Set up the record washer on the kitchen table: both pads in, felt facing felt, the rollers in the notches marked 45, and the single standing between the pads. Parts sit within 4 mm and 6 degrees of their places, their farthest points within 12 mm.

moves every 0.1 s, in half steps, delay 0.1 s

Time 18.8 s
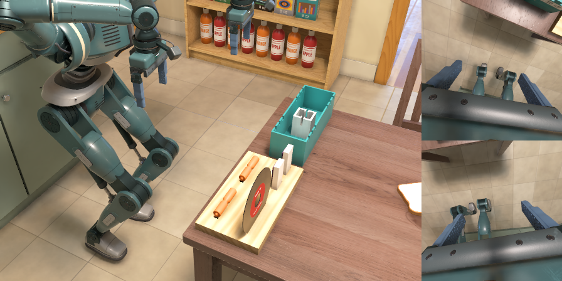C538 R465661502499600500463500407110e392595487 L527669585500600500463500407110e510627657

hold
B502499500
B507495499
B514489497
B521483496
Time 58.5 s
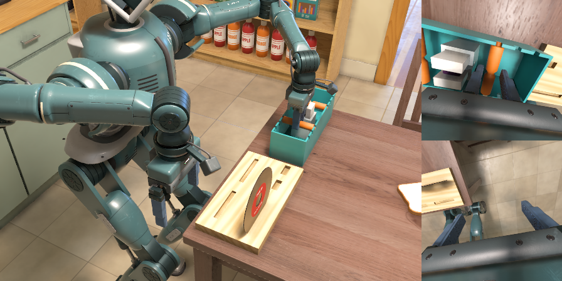C538 R488661405499600500455500411110e413603408 L570709536500600500453500412033e549641606

L486428468500482500500
L472432439500468500500e514462454
L461444416500454500497
L456458405500448502500
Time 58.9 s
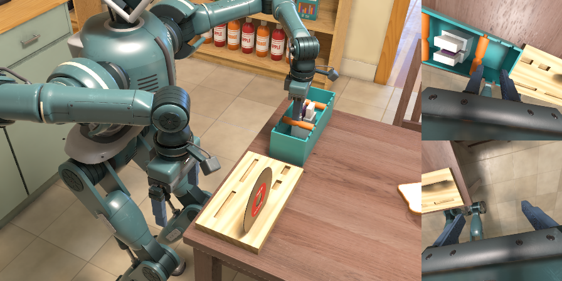C538 R488661405499600500455500411110e413603408 L566696526500600500470500405033e550636601

L455466401498446502500
L455474399498444500500
L454478397500442500500e505474401
L453480399500444500500e497474398
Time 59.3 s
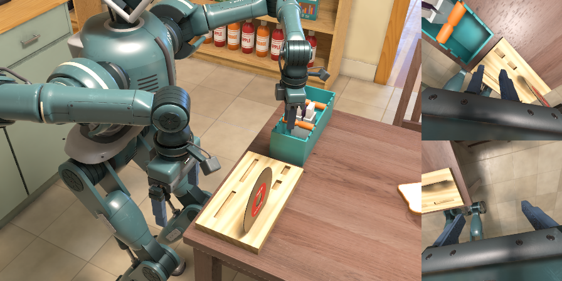C538 R488661405499600500455500411110e413603408 L555689502500600500515500401030e554629577

L453482397500444500500e491480398
L453484397498442500500e483482399
L453486397498442500500
L454488397498442500500
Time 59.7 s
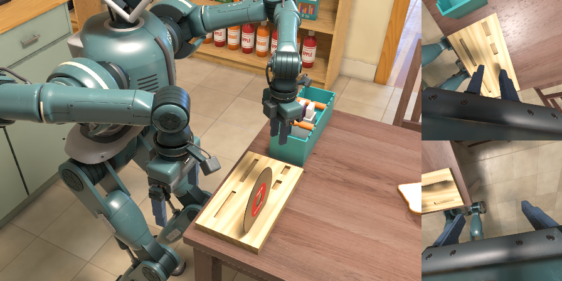C538 R488661405499600500455500411110e413603408 L546685483500600500550500413030e552625560

L454490397498444500500
L455492403500446500500
L459496413500452500500
L470502435498464498500
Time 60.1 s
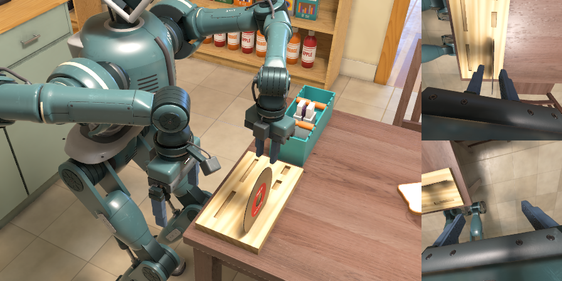C538 R488661405499600500455500411110e413603408 L537683462500600501580501440030e544624538

L482508458498476498500
L493506481498488500500
hold
hold
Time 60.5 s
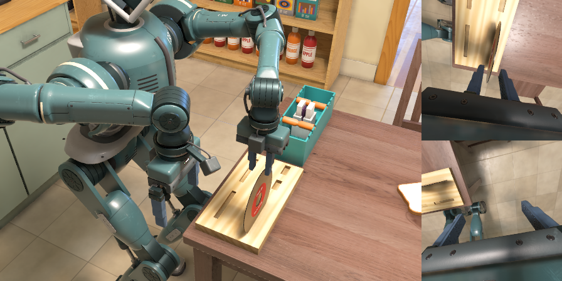C538 R488661405499600500455500411110e413603408 L533684454500600500588500453030e538625528

hold
L500510500
L500522498500500500486
L502530498
